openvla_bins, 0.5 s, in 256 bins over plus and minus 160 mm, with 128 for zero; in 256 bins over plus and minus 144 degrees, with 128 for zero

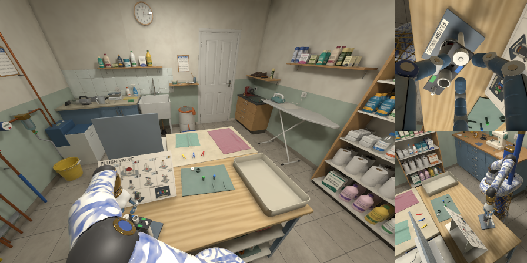R -330 374 599, 0 86 51, 11 -50 86, 36, tips 0 -26 146, 22 13 146, -24 13 146. Base. Camera 1624, 0 -86 -51

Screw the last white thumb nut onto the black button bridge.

196 95 168 130 142 137 65 128 128 128 128 128 128 129 129 128 128 128 128
